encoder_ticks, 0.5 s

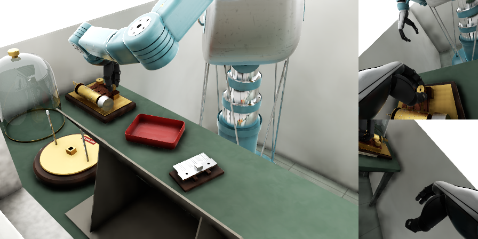R joints -2 13 -43 134 -22 -91 39, 323 -89 95, 0 0 -100, 100 0 0, 55, tips 15 12 124, 21 82 126, 4 82 125. L joints 44 56 -59 98 92 -57 -61, 410 228 69, 0 1 -100, -7 100 1, 16, tips 15 -30 124, 24 -61 125, 7 -62 126. Torso joints 310. Base. Camera -24 1139 617, 19 -80 -57, -98 -22 -1
2023,2192,1563,3574,1796,1014,2490,55,15,12,124,21,82,126,4,82,125,2544,2680,1375,3163,3099,1397,1350,16,15,-30,124,24,-61,125,7,-62,126,310,0,0,2048

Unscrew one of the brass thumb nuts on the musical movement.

2023,2192,1563,3574,1796,1014,2490,55,15,11,124,21,83,126,4,82,125,2227,2655,1634,3396,2480,1449,2220,1,17,-50,117,22,-53,123,6,-51,121,310,0,0,2048
